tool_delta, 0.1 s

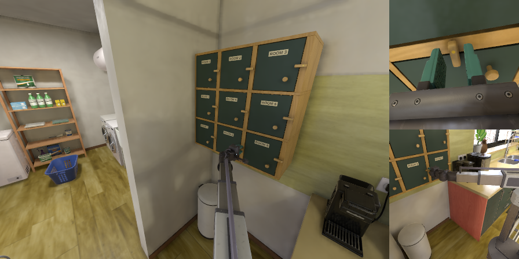R 318 454 872, 73 1 68, 0 100 -1, 30. Base. Camera 1672, 0 33 94, 100 0 0

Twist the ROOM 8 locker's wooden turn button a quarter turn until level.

R500500458500500500500 B500500500
